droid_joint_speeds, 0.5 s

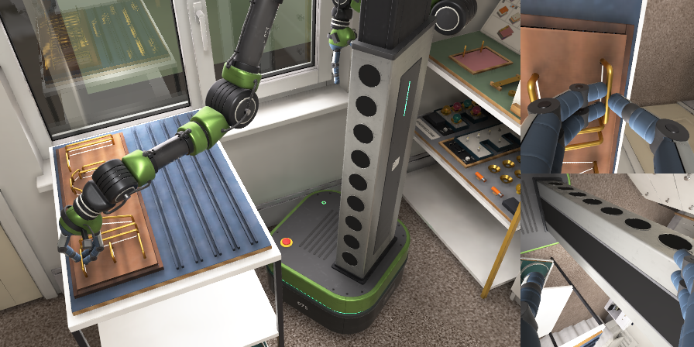R joints 0 -51 143 -160 92 3, 66 -144 911, -65 27 -71, -76 -20 62, 126, tips 0 -75 146, 12 74 147, -12 74 147. L joints 83 23 69 30 -44 143, 216 852 851, 15 22 -96, 50 82 26, 0, tips 0 9 145, 12 -8 146, -12 -8 147. Torso joints 661. Base. Camera -614 1145 1754, 49 -56 -67, -78 -62 -5

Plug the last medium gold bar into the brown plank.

[0.00, 0.00, 0.00, 0.00, 0.00, 0.00, 0.00, 0.000, 0.000, 0.000, 0.000, 0.000, 0.000, 0.000, 0.000, 0.000, 0.00, -0.02, 0.08, -0.03, -0.05, 0.04, 0.94, 0.000, 0.028, 0.008, 0.000, -0.024, 0.007, 0.000, -0.028, 0.007, 0.000, 0.000, 0.000, 0.000]
